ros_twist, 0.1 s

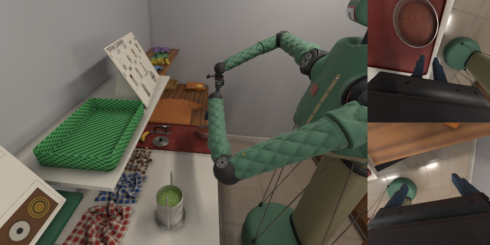R 542 -654 159, 0 0 -100, 0 -100 0, 110. L 579 -225 105, 0 1 -100, -100 0 0, 22. Base. Camera 653 843 827, 9 -84 -54, -99 -12 2

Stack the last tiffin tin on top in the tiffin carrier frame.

right_twist: {linear: {x: 0.000, y: 0.000, z: 0.000}, angular: {x: 0.00, y: 0.00, z: 0.00}}
right_gripper: {position: 0.110}
left_twist: {linear: {x: -0.019, y: -0.158, z: -0.058}, angular: {x: 0.00, y: 0.00, z: 0.00}}
left_gripper: {position: 0.022}
cmd_vel: {linear: {x: 0.000, y: 0.000}, angular: {z: 0.00}}
